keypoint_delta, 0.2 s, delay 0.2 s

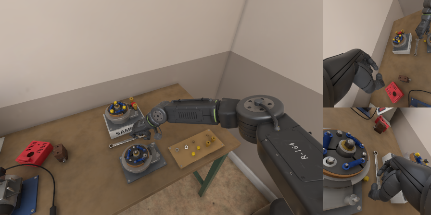R -90 559 393, 1 100 4, -99 1 14, 12, tips 14 22 90, 14 56 92, 5 36 62, -8 34 56, -18 33 50. L -441 242 269, 0 100 0, -28 0 -96, 4, tips 15 -27 91, 15 -51 91, 6 -36 63, -8 -34 55, -18 -33 50. Base. Camera 608, 0 68 73, 100 0 0

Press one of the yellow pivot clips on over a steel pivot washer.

R488520495500500510490499494t500500500i500500500m500500501r500500500l500500499 L499500500500500495502500504t500500500i500500500m500500500r500500500l500500500 B500500500
